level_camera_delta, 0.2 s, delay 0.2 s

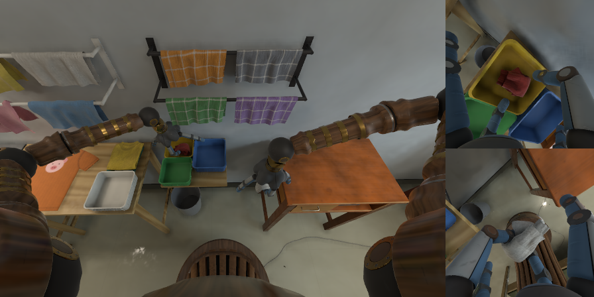R 187 739 318, 0 100 0, 17 0 -99, 10, tips 0 -16 175, 115 0 177, 0 13 174, -116 0 177. L -246 781 587, 20 95 23, 0 -24 97, 80, tips 0 51 179, 144 0 159, 0 -49 179, -145 0 159. Base. Head 0 54. Camera 860, 0 82 58, 100 0 0

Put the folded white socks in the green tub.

R500500500500500500490t500503498i501500500m500494497r500500500 L498490491500500500501t500501500i501500499m500499500r498500498
